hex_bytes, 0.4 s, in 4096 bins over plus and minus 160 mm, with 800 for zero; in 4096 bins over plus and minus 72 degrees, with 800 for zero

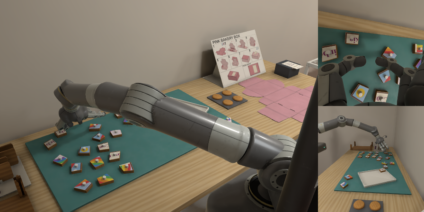R -369 711 1062, -17 82 55, 80 -21 56, 21, tips 0 -24 158, 30 124 157, 0 21 160, -30 122 159. Base. Camera 806, 0 51 86, 100 0 0

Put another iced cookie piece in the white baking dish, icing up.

8C233F80490F8B566DDB9800800800800800800800800800800800800800800800
